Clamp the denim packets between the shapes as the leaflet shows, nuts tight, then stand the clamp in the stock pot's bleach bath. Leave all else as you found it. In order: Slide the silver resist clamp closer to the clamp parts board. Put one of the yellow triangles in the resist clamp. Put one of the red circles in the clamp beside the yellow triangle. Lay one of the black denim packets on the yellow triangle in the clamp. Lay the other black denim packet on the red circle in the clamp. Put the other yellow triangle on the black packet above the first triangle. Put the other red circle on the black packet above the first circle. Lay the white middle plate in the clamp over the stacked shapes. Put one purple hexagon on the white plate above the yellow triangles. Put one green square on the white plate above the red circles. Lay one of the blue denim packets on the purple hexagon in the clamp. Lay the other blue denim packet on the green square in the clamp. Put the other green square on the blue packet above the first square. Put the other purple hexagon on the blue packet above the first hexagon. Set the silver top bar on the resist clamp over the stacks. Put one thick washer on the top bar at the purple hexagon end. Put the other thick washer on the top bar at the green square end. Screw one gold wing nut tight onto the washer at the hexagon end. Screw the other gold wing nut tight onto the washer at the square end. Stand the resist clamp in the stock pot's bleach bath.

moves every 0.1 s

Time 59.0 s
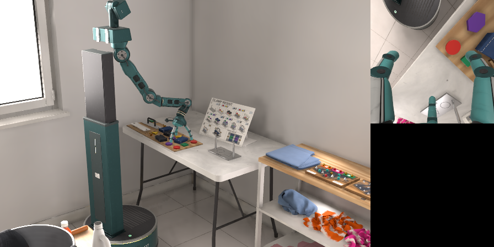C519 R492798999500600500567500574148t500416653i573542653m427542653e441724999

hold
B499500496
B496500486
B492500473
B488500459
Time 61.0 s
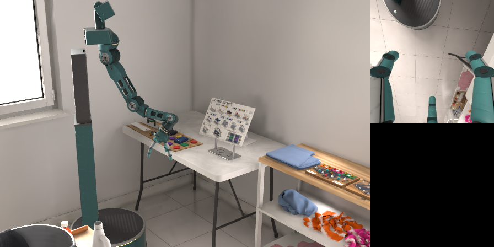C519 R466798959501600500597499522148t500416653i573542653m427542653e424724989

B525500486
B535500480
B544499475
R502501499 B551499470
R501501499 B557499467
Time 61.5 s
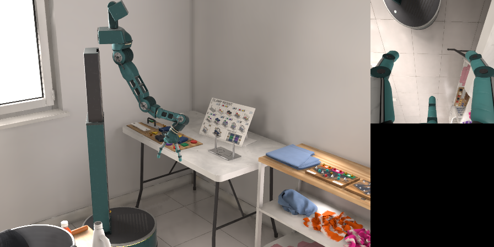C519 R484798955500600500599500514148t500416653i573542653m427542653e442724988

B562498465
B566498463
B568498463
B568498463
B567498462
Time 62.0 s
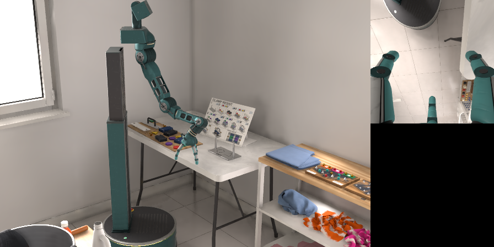C519 R512798945500600500600500500148t500416653i573542653m427542653e475724983

B563498465
B559498467
B552498471
B545499476
B537499482
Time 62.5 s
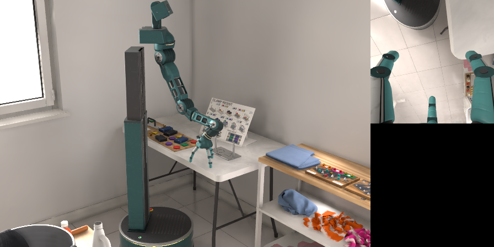C519 R533798934500600500599500489148t500416653i573542653m427542653e502724976

B527499486
R499499501 B517499490
hold
hold
hold
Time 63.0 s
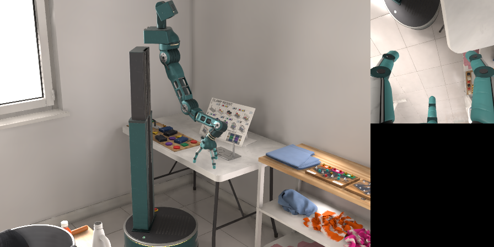C519 R537798931500600500599500487148t500416653i573542653m427542653e509723973

R499499501498498498500t500505500i496498500m504498500 B501500499
R502499502496495496500
R505498506496491496500i496498500m504498500
R506496509497488497500t500503500i496498500m504498500
R506493512498485499500t500503500i496498500m504498500
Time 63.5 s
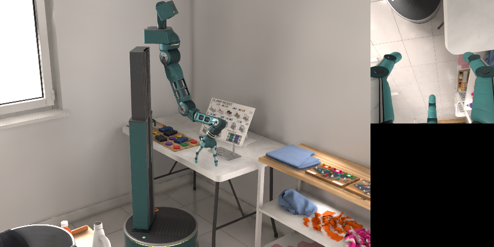C519 R539797934506600495600494502138t500422653i567539653m433539653e505727979

R508492515499483500500t500503500
R510491516500482501500t500503500i497498500m503498500
R511491516500481502500t500503500i497498500m503498500
R512492517501481503500t500503500i497498500m503498500
R512492517501482503500t500503500i497498500m503498500
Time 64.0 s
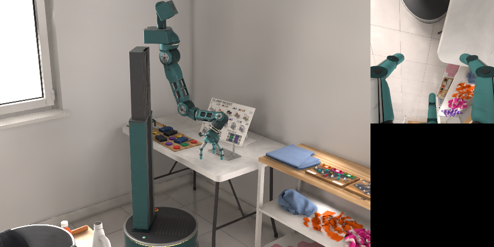C519 R545792942504600497593497536127t500427653i562536653m438536653e504730986

R512491517501482503500t500503500i497498500m503498500
R512491518502482503500t500503500i497498500m503498500
R512493518502482502500t500503500i497498500m503498500
R511494517501482502500t500503500i497498500m503498500
R511495517500482501500t500503500i497498500m503498500
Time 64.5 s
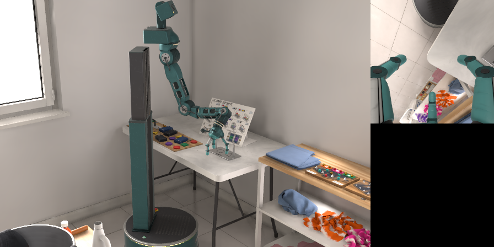C519 R551788952500600500576501565118t500432653i558533653m442533653e505730991

R511495517500482500500t500503500i496498500m504498500
R511495517500482500500t500503500
R511495517500482500500t500503500i496498500m504498500
R511497517501481500500t500503500i496498500m504498500
R511498517501481499500t500503500i496498500m504498500
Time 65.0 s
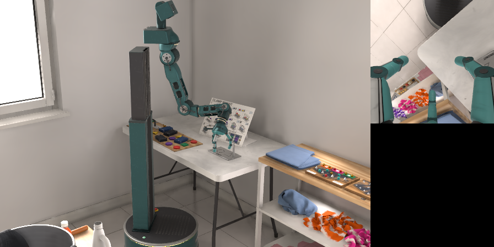C519 R557786961499600500549500587107t500436653i553530653m447530653e503731996

R511498517500482499500t500503500i496498500m504498500
R511497517500482500500t500504500i496498500m504498500
R511498517500482500500t500504500i496498500m504498500
R511499518500482500500t500504500i496498500m504498500
R511500518500481500500t500504500i496498500m504498500
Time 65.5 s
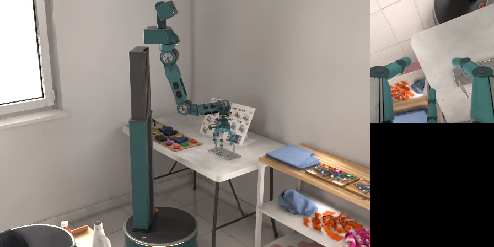C519 R563785971499600499517501599095t500442653i547527653m453527653e501732999

R512500517501481499500i496498500m504498500
R512500517501482499500t500503500i496498500m504498500
R511500518500482500500t500503500i496498500m504498500
R511501518500482500500t500504500i496498500m504498500
R512502518500482500500t500504500i496498500m504498500
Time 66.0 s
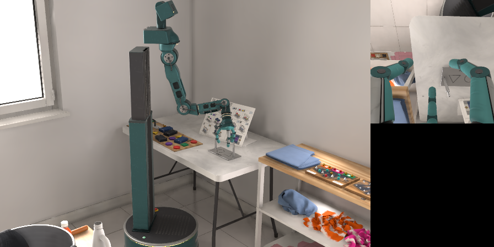C519 R569785980500600500486500599085t500446653i543525653m457525653e500732999

R511502517500481500500t500505500i496497500m504497500
R511501517500481499500t500505500i496497500m504497500
R511502517501482499500t500505500i496497500m504497500
R511502517501482500500t500505500i495497500m505497500
R512502517500482500500t500505500i495497500m505497500
